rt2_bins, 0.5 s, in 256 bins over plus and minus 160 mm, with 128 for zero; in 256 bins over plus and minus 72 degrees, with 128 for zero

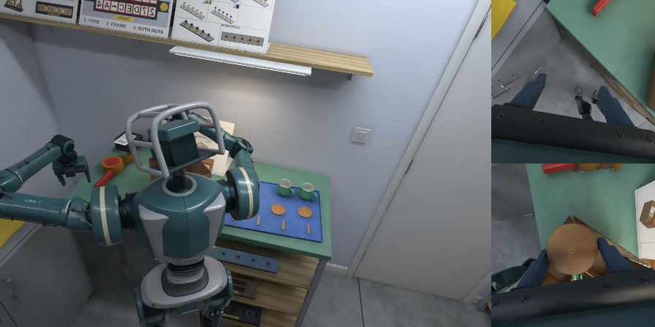R 530 -4 285, 20 37 -91, 88 -47 0, 76. L 432 357 231, 21 -1 -98, -1 -100 1, 83. Base. Camera -694 104 1104, 74 -32 -59, -33 -94 10

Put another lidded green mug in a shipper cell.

0 128 128 46 128 128 128 106 128 128 128 128 128 128 62 128 128 128
